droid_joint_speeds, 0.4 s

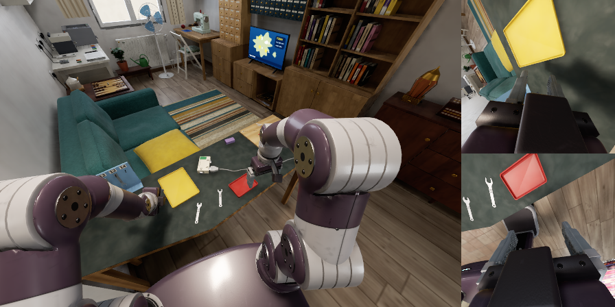R joints 17 -10 24 118 0 48 -17, 316 -266 183, 0 0 -100, 0 -100 0, 94. L joints -9 -3 45 118 2 -17 -103, 436 134 91, 59 -8 -80, -75 30 -58, 42. Torso joints 596. Base. Camera 16 -28 713, 65 -24 -73, -34 -94 0

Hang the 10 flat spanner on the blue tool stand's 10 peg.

[0.00, 0.01, 0.02, 0.01, 0.00, -0.05, 0.00, 0.00, -0.57, 0.24, -0.21, -0.21, 0.00, 0.97, -0.63, 0.55, 0.012, 0.000, 0.000, 0.000]
